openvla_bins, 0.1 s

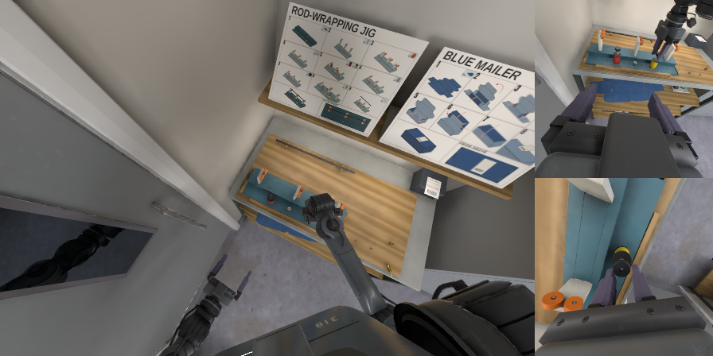R 183 166 844, 0 36 93, 7 93 -36, 30. L -111 320 687, 47 -57 68, 86 48 -18, 94. Base. Camera 957, 0 -36 -93

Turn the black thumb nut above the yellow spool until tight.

136 128 128 128 128 128 80 128 128 128 128 128 128 255 128 128 128
